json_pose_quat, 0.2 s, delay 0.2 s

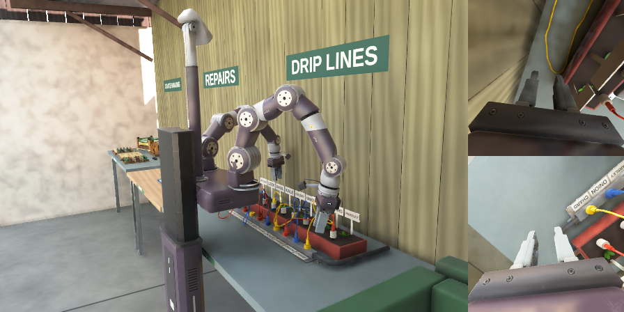R 204 -449 181, -12 19 -97, 52 85 10, 32. L 562 312 157, 9 0 -100, -98 -18 -9, 29. Base. Camera -580 -1331 636, 46 87 -17, 88 -47 -4
{"right": {"position": [0.204, -0.449, 0.181], "rotation": [0.086, -0.265, -0.957, -0.077], "gripper": 0.032}, "left": {"position": [0.562, 0.312, 0.157], "rotation": [0.030, -0.767, 0.640, -0.036], "gripper": 0.029}, "base": [0.000, 0.000, 0.000]}

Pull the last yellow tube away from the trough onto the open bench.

{"left": {"position": [0.562, 0.312, 0.084], "rotation": [0.006, -0.768, 0.640, -0.007]}}
